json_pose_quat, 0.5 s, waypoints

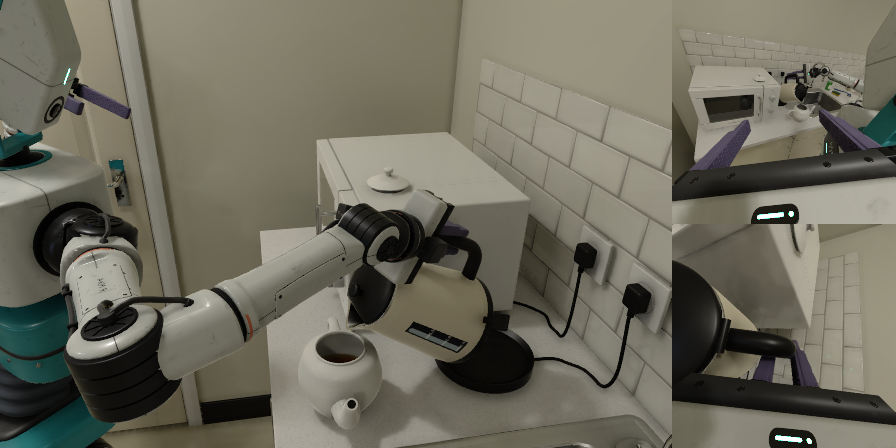R 435 -612 274, 91 -7 -40, 37 -27 89, 23. L 275 74 423, 25 -91 -32, -89 -35 30, 128. Camera -275 -890 671, 72 53 -45, 58 -81 -1
{"right": {"position": [0.435, -0.612, 0.274], "rotation": [0.353, 0.679, 0.490, 0.417], "gripper": 0.023}, "left": {"position": [0.275, 0.074, 0.423], "rotation": [0.424, 0.718, -0.384, 0.398], "gripper": 0.128}}

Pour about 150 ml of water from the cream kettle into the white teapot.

{"right": {"position": [0.417, -0.599, 0.303], "rotation": [0.411, 0.635, 0.486, 0.437], "gripper": 0.001}, "left": {"position": [0.274, 0.076, 0.423], "rotation": [0.424, 0.717, -0.384, 0.398]}}
